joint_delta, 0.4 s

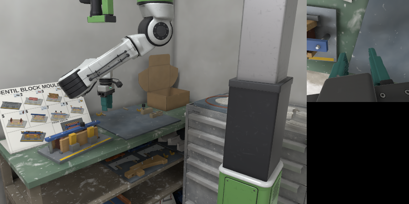R joints -62 59 96 118 -60 -99 -74, 672 -27 141, 0 0 -100, 32 -95 0, 40. Torso joints 575. Base. Camera -296 795 515, 60 -75 -27, -78 -62 0

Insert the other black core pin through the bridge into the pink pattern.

R726484449431509491238500 B500500500
